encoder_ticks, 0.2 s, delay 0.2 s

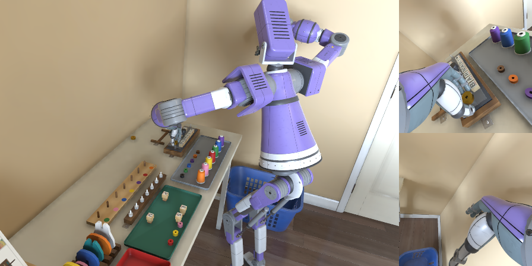R joints 23 114 18 111 102 -64 29, 451 -355 442, 0 0 -100, 100 0 0, 96, tips 15 -12 123, 21 106 124, 4 106 125, -13 107 122. L joints 66 81 -74 109 103 -35 -50, 385 298 69, 0 1 -100, -51 86 1, 33, tips 15 -23 125, 24 -71 126, 6 -71 125, -10 -40 65. Torso joints 462. Base. Camera -760 1061 893, 68 -55 -48, -59 -80 8
2311,3350,2248,3306,3213,1322,2378,96,15,-12,123,21,106,124,4,106,125,-13,107,122,2797,2975,1203,3284,3222,1655,1484,33,15,-23,125,24,-71,126,6,-71,125,-10,-40,65,462,0,0,2048

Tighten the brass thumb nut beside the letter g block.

2310,3351,2248,3306,3213,1322,2378,96,15,-12,123,21,106,124,4,106,125,-13,107,122,2755,3014,1191,3401,2708,1754,2205,33,15,-23,125,24,-70,126,6,-71,125,-10,-40,66,462,0,0,2048
